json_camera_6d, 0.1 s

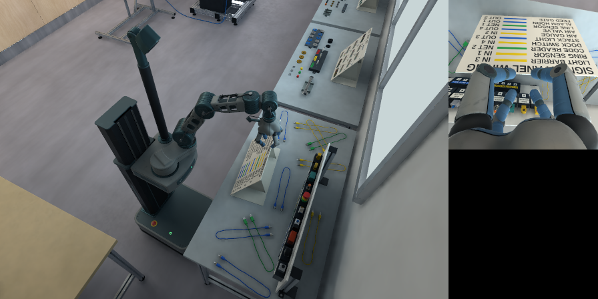R 224 -43 1332, 13 62 78, 89 -42 19, 48, tips 0 -33 157, 34 0 157, 0 34 157, -34 0 157. Base. Camera 1385, -1 -59 -81
{"arm": {"position": [0.224, -0.043, 1.332], "rotation": [-0.441, -0.667, 0.600, 0.888, -0.420, 0.186], "gripper": 0.048, "thumb": [0.000, -0.033, 0.157], "index": [0.034, 0.000, 0.157], "middle": [0.000, 0.034, 0.157], "ring": [-0.034, 0.000, 0.157]}, "base": [0.000, 0.000, 0.000]}

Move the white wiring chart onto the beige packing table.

{"arm": {"position": [0.234, -0.041, 1.348], "rotation": [-0.408, -0.671, 0.619, 0.902, -0.403, 0.159], "gripper": 0.048, "thumb": [0.000, -0.033, 0.157], "index": [0.033, 0.000, 0.157], "middle": [0.000, 0.033, 0.158], "ring": [-0.033, 0.000, 0.157]}, "base": [0.000, 0.000, 0.000]}
